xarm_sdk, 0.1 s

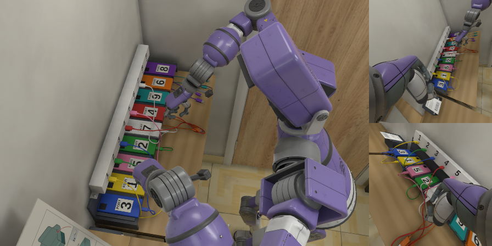R 420 -189 985, -5 7 -100, 89 46 -1, 5, tips 18 32 106, 18 61 108, 7 43 74, -10 40 66. L 391 233 1263, 0 0 -100, -71 70 0, 5, tips 17 -32 106, 18 -62 108, 6 -43 74, -10 -41 66. Base. Camera 256 595 2078, 10 -57 -82, -98 -17 0
right.set_servo_cartesian([420.2, -189.4, 984.8, -179.3, -4.8, 117.5])
right.set_gripper_position(43)
right.move_thumb(17.8, 32.4, 106.4)
right.move_index(17.9, 61.2, 108.0)
right.move_middle(6.5, 43.4, 74.3)
right.move_ring(-10.0, 40.1, 65.9)
left.set_servo_cartesian([391.3, 233.4, 1263.4, 179.9, -0.2, -134.7])
left.set_gripper_position(44)
left.move_thumb(17.3, -32.4, 105.9)
left.move_index(17.9, -61.6, 108.0)
left.move_middle(6.3, -43.2, 73.8)
left.move_ring(-10.1, -40.5, 66.3)
base.move(0.0, 0.0, 0.0)

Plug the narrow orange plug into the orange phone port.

right.set_servo_cartesian([404.5, -201.4, 972.6, -179.5, -4.2, 133.7])
right.set_gripper_position(41)
right.move_thumb(18.4, 32.2, 106.6)
right.move_index(17.7, 61.6, 108.4)
right.move_middle(6.5, 43.5, 74.5)
right.move_ring(-10.0, 40.1, 66.0)
left.set_servo_cartesian([391.3, 233.4, 1263.3, 179.9, -0.2, -134.7])
left.move_thumb(17.8, -32.3, 106.7)
left.move_index(17.4, -61.4, 107.5)
left.move_middle(6.2, -43.3, 74.1)
left.move_ring(-10.1, -40.5, 66.4)
base.move(0.2, 0.0, 0.0)
